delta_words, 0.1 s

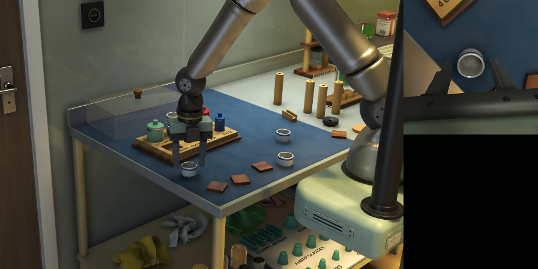R -15 700 1474, 0 100 0, 97 0 23, 56. Camera 738, 1 39 92, 100 -3 0

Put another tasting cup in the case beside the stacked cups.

R down 6 tipaway 0
